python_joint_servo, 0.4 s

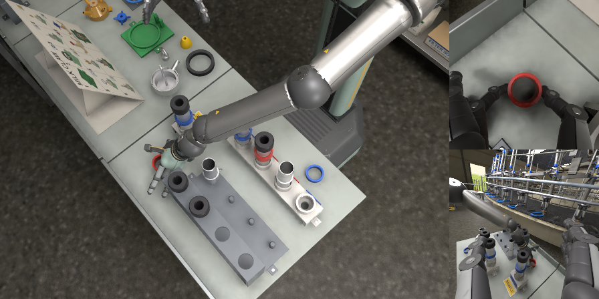R joints 4 29 22 137 -67 -2 143, 499 -152 399, 62 78 -7, 77 -60 21, 126, tips 0 -75 145, 23 74 147, 0 74 147, -23 74 147. L joints 79 3 -124 45 -24 12 -170, 739 -19 17, 35 -39 -85, -74 -67 1, 48, tips 0 34 145, 23 -99 132, 0 -31 146, -23 -99 132. Torso joints 831. Base. Camera 833 502 1256, -20 -32 -93, -76 65 -6
right.servo_j([0.072, 0.501, 0.388, 2.399, -1.161, -0.031, 2.502])
right.gripper.move(0.126)
right.move_thumb(0.000, -0.075, 0.145)
right.move_index(0.023, 0.074, 0.147)
right.move_middle(0.000, 0.074, 0.147)
right.move_ring(-0.023, 0.074, 0.147)
left.servo_j([1.385, 0.056, -2.172, 0.793, -0.416, 0.209, -2.962])
left.gripper.move(0.048)
left.move_thumb(0.000, 0.034, 0.145)
left.move_index(0.023, -0.099, 0.132)
left.move_middle(0.000, -0.031, 0.146)
left.move_ring(-0.023, -0.099, 0.132)
torso.move(0.831)
base.move(0.000, 0.000, 0.000)

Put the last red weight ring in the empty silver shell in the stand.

right.servo_j([0.071, 0.501, 0.389, 2.400, -1.161, -0.030, 2.502])
left.servo_j([1.450, 0.088, -2.152, 0.894, -0.456, 0.173, -2.925])
left.gripper.move(0.032)
left.move_thumb(0.000, 0.004, 0.134)
left.move_index(0.023, -0.089, 0.139)
left.move_middle(0.000, 0.012, 0.127)
left.move_ring(-0.023, -0.089, 0.139)
